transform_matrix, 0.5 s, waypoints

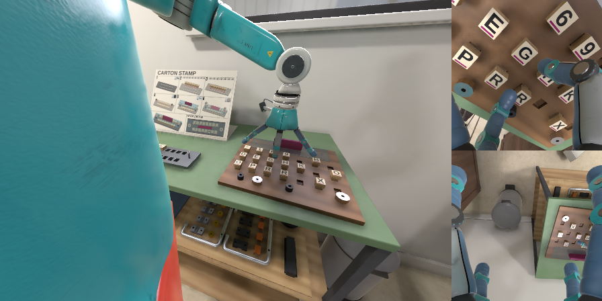R 450 -108 409, 0 0 -100, 0 100 0, 126, tips 0 -73 123, 72 0 123, 0 72 123, -72 0 123. L 439 333 72, 0 1 -100, 79 62 1, 33, tips 0 23 123, 96 0 108, 0 -23 123, -94 0 110. Base. Head 60 30. Camera 122 78 291, 43 75 -50, 87 -50 0
right matrix: -1.000 0.001 -0.005 0.450 0.001 1.000 0.001 -0.108 0.005 0.001 -1.000 0.409; gripper: 0.126; thumb: 0.000 -0.073 0.123; index: 0.072 0.000 0.123; middle: 0.000 0.072 0.123; ring: -0.072 0.000 0.123
left matrix: -0.619 0.785 0.002 0.439 0.785 0.619 0.005 0.333 0.003 0.005 -1.000 0.072; gripper: 0.033; thumb: 0.000 0.023 0.123; index: 0.096 0.000 0.108; middle: 0.000 -0.023 0.123; ring: -0.094 0.000 0.110
base: 0.000 0.000 0.000
head: 1.046 0.524

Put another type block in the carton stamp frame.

right matrix: -1.000 0.000 -0.001 0.450 0.000 1.000 0.000 -0.109 0.001 0.000 -1.000 0.410
left matrix: -0.619 0.786 0.006 0.491 0.786 0.619 0.004 0.278 -0.001 0.007 -1.000 0.054; gripper: 0.034; index: 0.095 0.000 0.109; middle: 0.000 -0.024 0.123; ring: -0.096 0.000 0.109
base: 0.000 0.000 -0.001
head: 1.041 0.523
